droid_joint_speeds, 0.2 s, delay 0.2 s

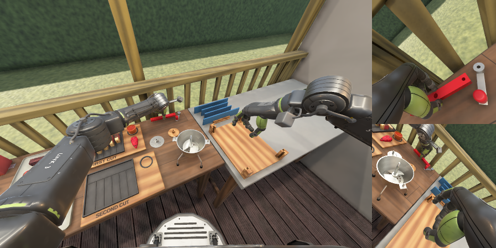R joints 73 73 -56 130 -97 72 -158, 400 -226 214, 0 0 -100, 82 57 0, 27, tips 15 22 124, 21 94 126, 6 33 110, -12 70 122, -28 72 109. L joints 75 14 -88 53 42 -63 72, 689 129 24, 4 1 -100, -94 -34 -4, 6, tips 15 -31 124, 16 -61 125, 7 -43 71, -10 -40 63, -21 -39 56. Torso joints 284. Base. Camera 103 -3 559, 69 -1 -72, -2 -100 0

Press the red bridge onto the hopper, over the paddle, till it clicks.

[0.00, 0.00, 0.00, 0.00, 0.00, 0.00, 0.00, 0.73, 0.000, 0.000, 0.000, 0.000, 0.000, 0.000, 0.000, 0.000, 0.000, 0.000, 0.000, 0.000, 0.000, 0.000, 0.000, 0.01, 0.01, 0.01, 0.02, 0.01, 0.00, -0.04, 1.00, 0.000, 0.000, 0.000, 0.000, 0.000, 0.000, 0.000, -0.001, -0.009, 0.000, 0.000, -0.009, -0.002, 0.001, -0.008, 0.000, 0.000, 0.000, 0.00]
